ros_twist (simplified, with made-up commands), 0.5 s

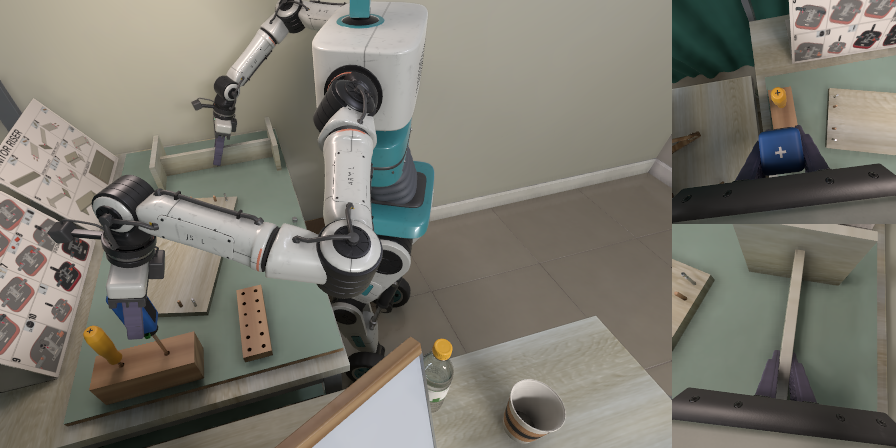R 597 -104 799, 31 18 -94, 50 -87 0, 16. L 340 602 970, 27 15 -95, 48 -88 0, 42. Base. Camera -105 863 1534, 20 -69 -69, -97 -25 -4

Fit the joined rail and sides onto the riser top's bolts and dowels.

right_twist: {linear: {x: 0.001, y: 0.000, z: 0.010}, angular: {x: 0.00, y: 0.00, z: 0.00}}
right_gripper: {position: 0.000}
left_twist: {linear: {x: 0.001, y: 0.001, z: -0.017}, angular: {x: 0.00, y: 0.00, z: 0.00}}
left_gripper: {position: 0.032}
cmd_vel: {linear: {x: 0.000, y: 0.000}, angular: {z: 0.000}}
